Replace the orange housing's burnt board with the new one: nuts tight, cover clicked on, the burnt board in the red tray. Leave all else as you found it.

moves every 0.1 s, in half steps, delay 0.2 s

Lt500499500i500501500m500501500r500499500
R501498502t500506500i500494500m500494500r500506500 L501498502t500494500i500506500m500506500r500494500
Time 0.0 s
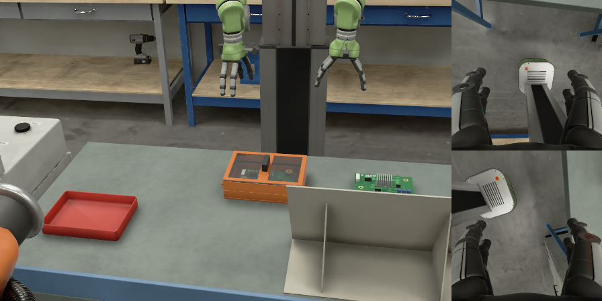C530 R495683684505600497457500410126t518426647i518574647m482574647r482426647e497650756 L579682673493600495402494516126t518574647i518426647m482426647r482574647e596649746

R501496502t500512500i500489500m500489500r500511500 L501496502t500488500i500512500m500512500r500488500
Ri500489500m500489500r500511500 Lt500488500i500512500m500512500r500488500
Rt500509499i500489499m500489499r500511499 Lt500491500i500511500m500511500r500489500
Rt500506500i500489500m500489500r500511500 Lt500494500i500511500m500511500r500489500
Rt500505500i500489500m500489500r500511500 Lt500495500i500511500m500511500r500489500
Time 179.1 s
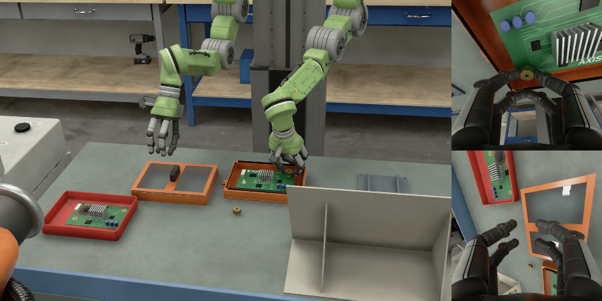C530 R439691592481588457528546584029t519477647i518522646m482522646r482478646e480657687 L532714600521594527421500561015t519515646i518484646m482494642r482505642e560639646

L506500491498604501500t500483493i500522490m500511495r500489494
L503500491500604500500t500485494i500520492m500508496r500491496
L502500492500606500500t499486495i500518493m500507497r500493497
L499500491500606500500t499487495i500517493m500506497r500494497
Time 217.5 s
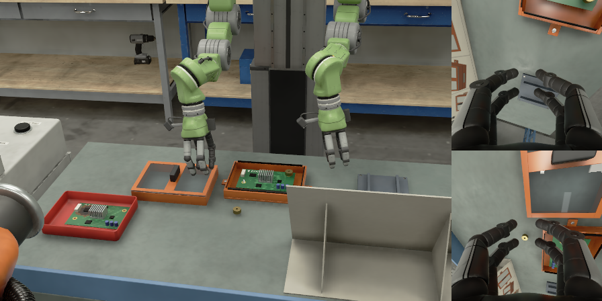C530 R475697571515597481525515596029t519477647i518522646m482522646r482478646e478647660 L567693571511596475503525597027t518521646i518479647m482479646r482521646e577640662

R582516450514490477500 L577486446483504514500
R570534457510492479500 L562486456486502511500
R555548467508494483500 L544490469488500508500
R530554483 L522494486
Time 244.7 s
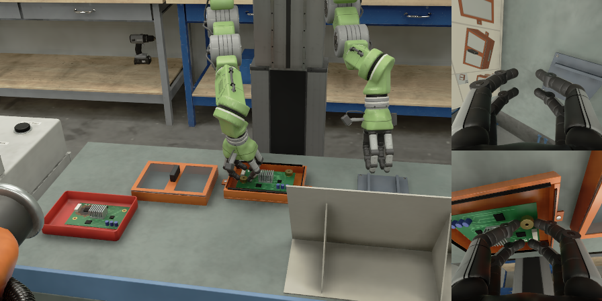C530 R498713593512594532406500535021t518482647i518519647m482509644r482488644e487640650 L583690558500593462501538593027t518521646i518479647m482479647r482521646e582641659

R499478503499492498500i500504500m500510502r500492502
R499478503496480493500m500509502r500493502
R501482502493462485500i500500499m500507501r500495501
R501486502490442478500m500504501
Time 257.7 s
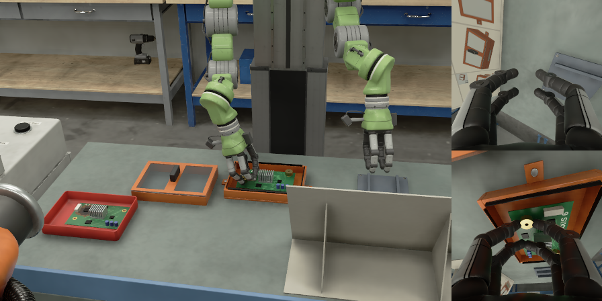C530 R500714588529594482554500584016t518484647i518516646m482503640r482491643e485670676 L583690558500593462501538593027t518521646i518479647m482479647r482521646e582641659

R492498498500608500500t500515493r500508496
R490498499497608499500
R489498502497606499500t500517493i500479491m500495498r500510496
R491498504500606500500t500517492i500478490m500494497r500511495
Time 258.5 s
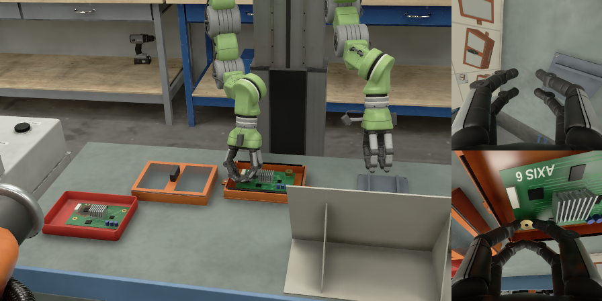C530 R494714587482594471585500447015t518484646i518516646m482504641r482492643e490671678 L583690558500593462501538593027t518521646i518479647m482479647r482521646e582641659

R498496511499606498500
R498498511499606498500
R500496512499608498500
R502496511502608499500
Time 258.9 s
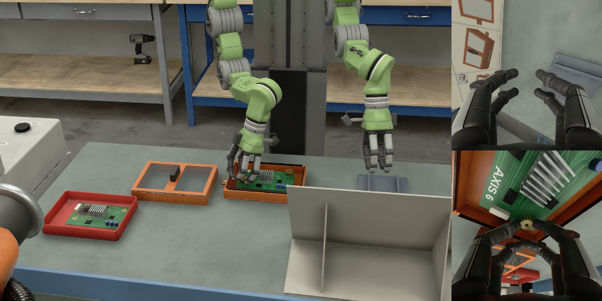C530 R493714589466594494514499401015t518485646i518516646m482503641r482492643e494666667 L583690558500593462501538593027t518521646i518479647m482479647r482521646e582641659

R504498509502606499500e503466441
R506496510499606498500e495470448
R508496509499608498500i500476489r500511494
R507498507499608498500
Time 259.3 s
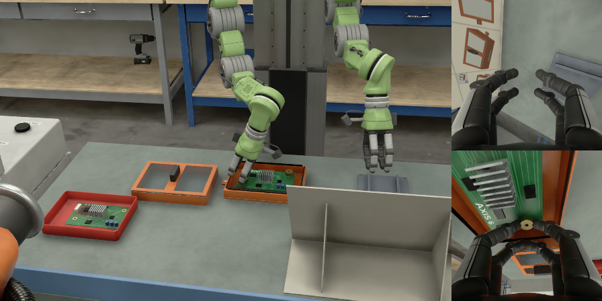C530 R493714592470594517449500414015t518485646i518516646m482503641r482492643e495659655 L583690558500593462501538593027t518521646i518479647m482479647r482521646e582641659

R509498506499606498500
R510496505499604498500
R509496503499596498500t501518492m500492496
R508496502499584498500
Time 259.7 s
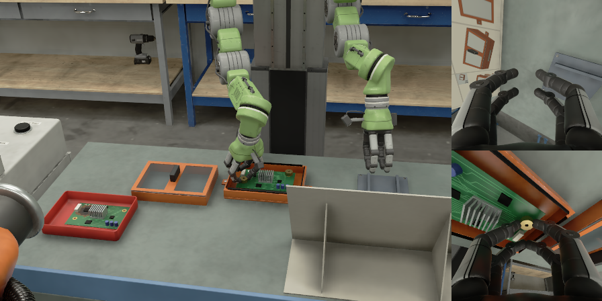C530 R496714594494594533401499484015t518485646i518516646m482504641r482492643e491652650 L583690558500593462501538593027t518521646i518479647m482479647r482521646e582641659

R506496501499564498500
R504498502500544500500t500512495i500483494m500499500r500504498
R503498501500522500500t500510496i500486495m500501501r500502499
R501498502500508500500t500512495i500483494m500499500r500504498
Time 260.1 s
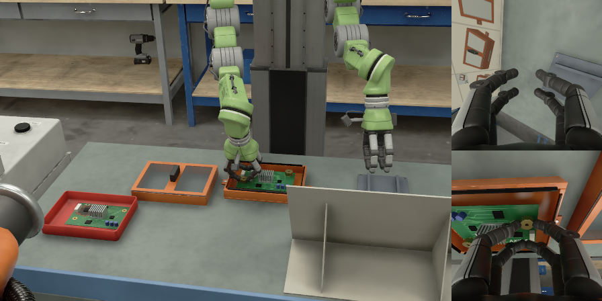C530 R498714594510594532404500529015t518485646i518516646m482503641r482492643e487651651 L583690558500593462501538593027t518521646i518479647m482479647r482521646e582641659

Rt500514494i500480492m500496498r500507497
Rt500515493i500478491m500493497r500509496
Rt500512495i500482493m500494497r500507497
R499496503t500504498i500494498m500498499r500502499
R499494503t500499500i500501500m500501500r500499500
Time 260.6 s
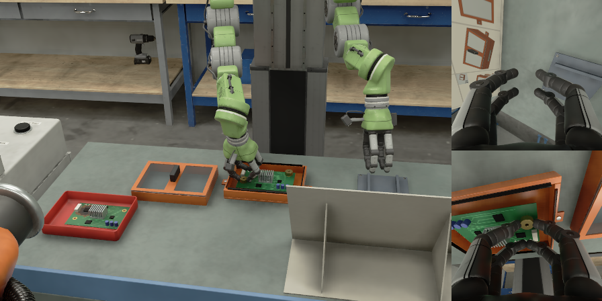C530 R498714593512594532406500535016t518485646i518517647m482505641r482493642e487650651 L583690558500593462501538593027t518521646i518479647m482479647r482521646e582641659

R499494503t500499500i500502500m500502500r500498500
R499492503t500498500i500502500m500502500r500497500
R499488503t500498500i500502500m500503500r500497500
R499484503t500495500i500504500m500508502r500494501
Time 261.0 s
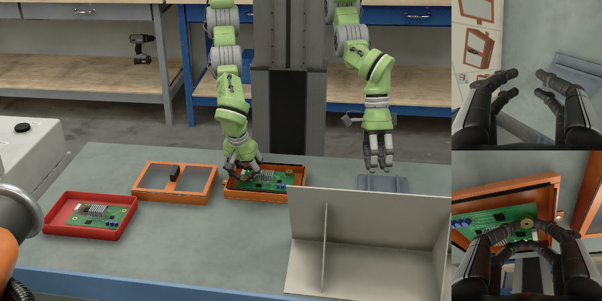C530 R498712593512594532406500535021t518482646i518519647m482507641r482490643e487650651 L583690558500593462501538593027t518521646i518479647m482479647r482521646e582641659

R499480503497492499500t501496500m500511503r500491502
R498478501496482498500m500511504r500491503
R496480500493466500500i500501500m500509503r500493503
R494486502490448499500r500495502
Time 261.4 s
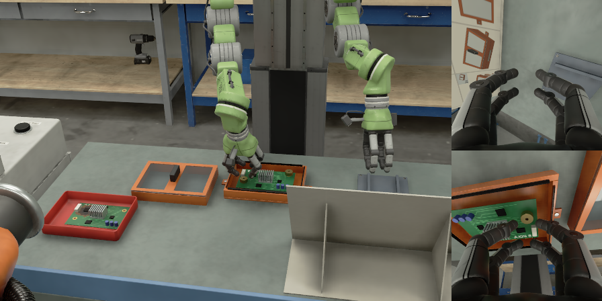C530 R498709593510595531404501529028t518478646i518522647m482516644r482483644e487647651 L583690558500593462501538593027t518521646i518479647m482479647r482521646e582641659

R493490500488426500500
R494492499488412500500m500502501
R493498500492408503500
R492500498496406505500
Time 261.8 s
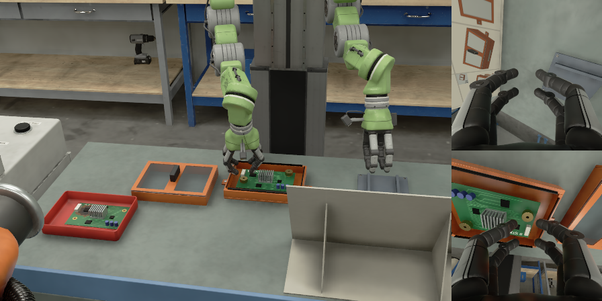C530 R496707593496597525402502480029t519478646i518523647m482521646r482478646e490650654 L583690558500593462501538593027t518521646i518479647m482479647r482521646e582641659

R492500498501406509500
R492502498505406511500
R493512500509412511500
R493516500512424511500
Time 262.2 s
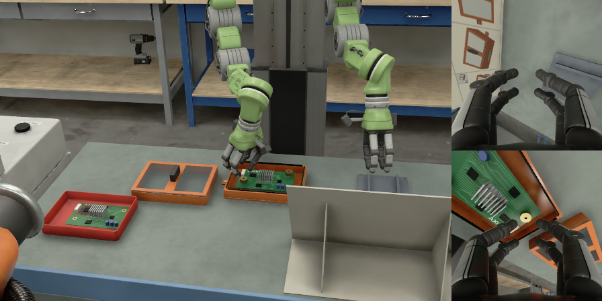C530 R494707592477596515437497422029t519478646i518523647m482522647r482478646e493656657 L583690558500593462501538593027t518521646i518479647m482479647r482521646e582641659

R496512500507452507500
R498504501
hold
hold
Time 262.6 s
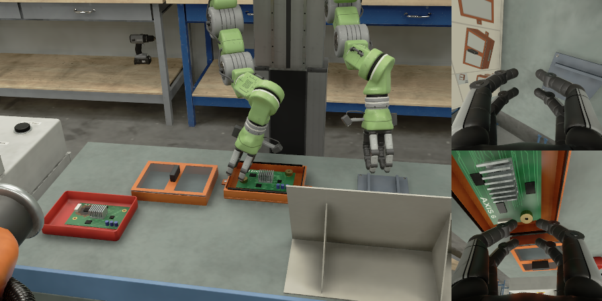C530 R493710591467594510470500405029t519478646i518523647m482522647r482478646e495659659 L583690558500593462501538593027t518521646i518479647m482479647r482521646e582641659

R499508503
R498516501
R498518501
R498516501t500502500i500496500m500497500r500502500
R498512504t500505500i500494500m500495500r500504500
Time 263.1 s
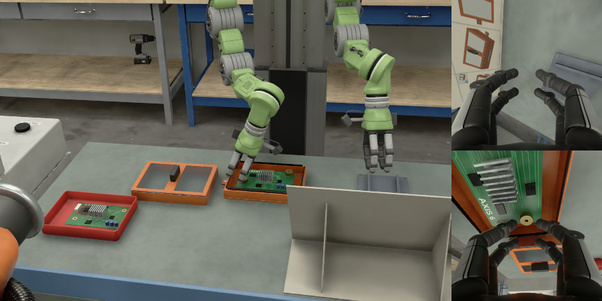C530 R493712591467594510469500405029t519478646i518523647m482522647r482478646e495660659 L583690558500593462501538593027t518521646i518479647m482479647r482521646e582641659

R498504504m500495500
R499498503500500500500t500504500i500494500m500495500r500504500
Rt500499500m500496500r500504500
Rt500506498i500491497m500492497r500507498
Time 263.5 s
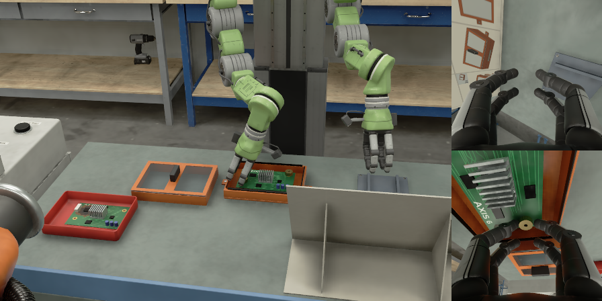C530 R493714591467594510469500405020t519482647i518518647m482518647r482481646e495660659 L583690558500593462501538593027t518521646i518479647m482479647r482521646e582641659

Rt500518492i500475487m500476488r500523489
Rt500528486i500462476m500465478r500535479
Rt500530484i500460474m500468479r500532479
Rt500530483i500459473
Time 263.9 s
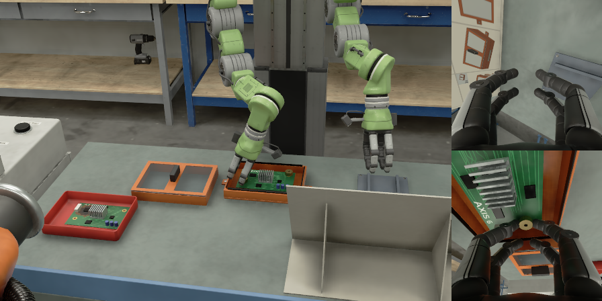C530 R493714591467594511469500405015t519484646i518515646m482504641r482494642e495660659 L583690558500593462501538593027t518521646i518479647m482479647r482521646e582641659

Rt500531483i500458473m500471481r500529481
Ri500458472
R501498502500502500500
R499498503500508500500
R500498504499516498500
R500498504499528498500
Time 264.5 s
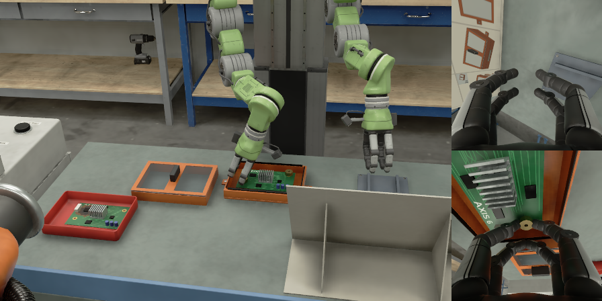C530 R493714591467594511467500406014t518484646i518515646m482503641r482494642e495660659 L583690558500593462501538593027t518521646i518479647m482479647r482521646e582641659

R502498506500540500500
R503498505500550500500
R503498505500554500500
R503496505500536500500
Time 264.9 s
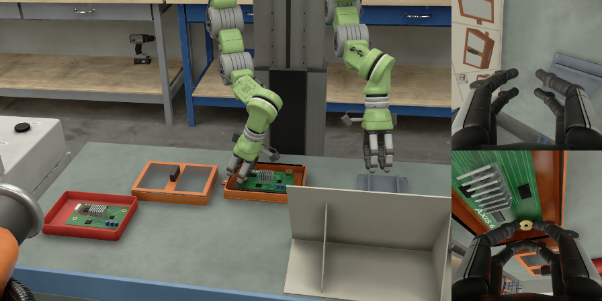C530 R493714592472594520443500418014t518484646i518515646m482503641r482494642e494657655 L583690558500593462501538593027t518521646i518479647m482479647r482521646e582641659

R499496503500514500500
R499498503
hold
hold
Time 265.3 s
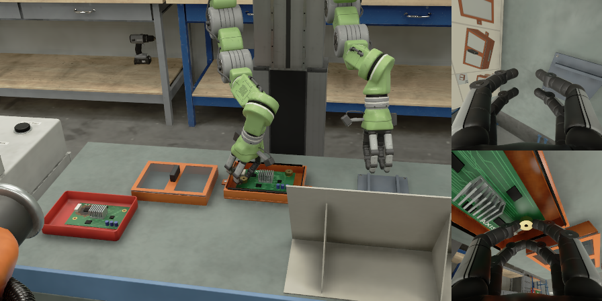C530 R493714593475594524431500428014t518484646i518515646m482503641r482494642e494655653 L583690558500593462501538593027t518521646i518479647m482479647r482521646e582641659

hold
R502498503499526498500
R503498505500548500500
R502498503500538500500
hold
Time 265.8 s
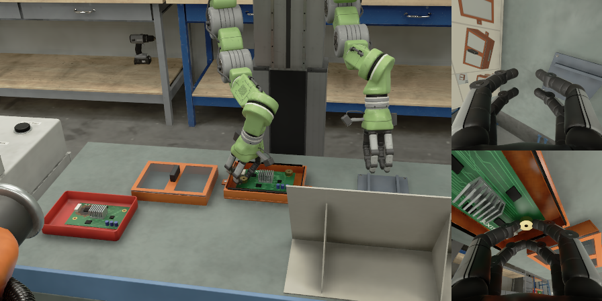C530 R494714593478594526423500436014t518484646i518515646m482503641r482494642e493653652 L583690558500593462501538593027t518521646i518479647m482479647r482521646e582641659

hold
R502498503500526500500
R505498504500546500500
R502498503499536498500i499458473m500472480r500530480e492492491
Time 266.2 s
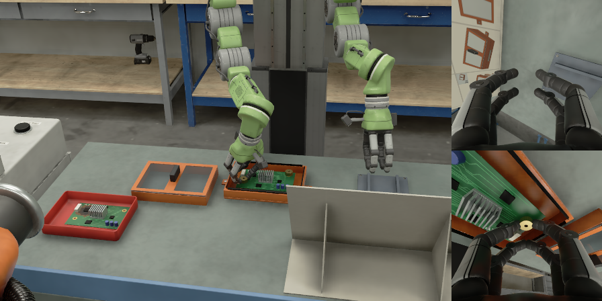C530 R494714593482594529415500447014t518484646i518515646m482503641r482494642e493651651 L583690558500593462501538593027t518521646i518479647m482479647r482521646e582641659

R501498502499516498500
R501496502
hold
hold
